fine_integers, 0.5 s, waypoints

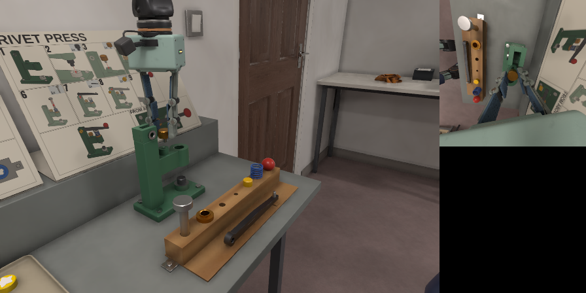R 643 128 184, 0 0 -100, 93 36 0, 26. Base. Camera 222 540 375, 52 -77 -38, -83 -55 -1
64339,12805,18444,-17834,-25856,-48,2569,0,0,0

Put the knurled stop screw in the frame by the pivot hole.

64450,13359,17244,-17793,-25729,-129,1663,-37,4,1
